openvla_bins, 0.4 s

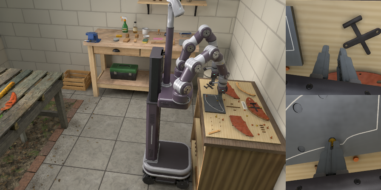R 625 30 1941, 0 85 53, 15 -52 84, 3. L 613 -106 2084, -1 85 53, 32 -50 81, 20. Base. Camera 1097, 1 -85 -53

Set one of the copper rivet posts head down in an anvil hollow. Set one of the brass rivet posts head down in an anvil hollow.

128 132 130 128 128 128 0 128 128 128 128 128 128 53 128 128 128
